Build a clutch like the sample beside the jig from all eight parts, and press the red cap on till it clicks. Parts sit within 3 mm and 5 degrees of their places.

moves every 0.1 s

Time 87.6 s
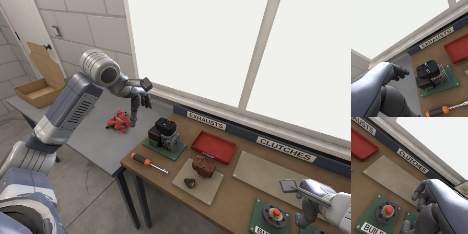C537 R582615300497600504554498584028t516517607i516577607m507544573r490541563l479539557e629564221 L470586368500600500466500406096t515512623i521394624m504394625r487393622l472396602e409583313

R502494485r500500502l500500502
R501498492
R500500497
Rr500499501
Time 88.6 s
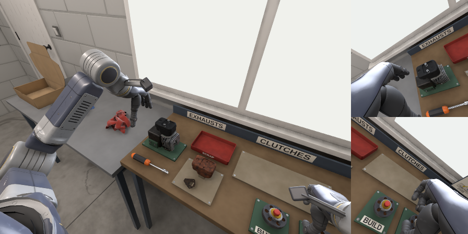C537 R583612295497600504554498584028t516517607i516577607m507543574r490540566l479539559e629563216 L470586368500600500466500406096t515512623i521394624m504394625r487393622l472396602e409583313

hold
hold
hold
hold
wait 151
done
